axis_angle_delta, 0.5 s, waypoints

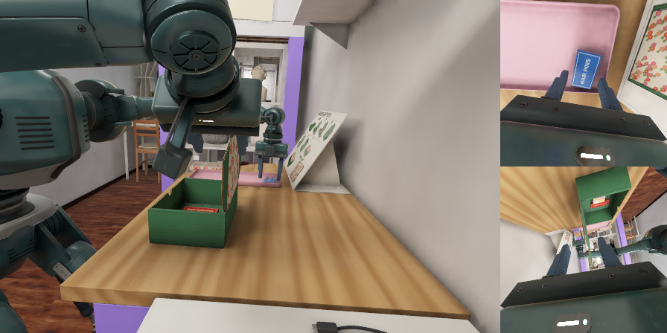R 533 -140 224, -12 81 -57, -99 -15 0, 52. L 543 429 34, -2 0 -100, 100 -4 -2, 56. Base. Camera 648 -514 285, -18 96 -23, 98 20 5

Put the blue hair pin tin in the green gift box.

right position: 0.0 0.0 0.0
left position: 0.0 -0.1 -2.1
base: 0.0 0.0 0.0
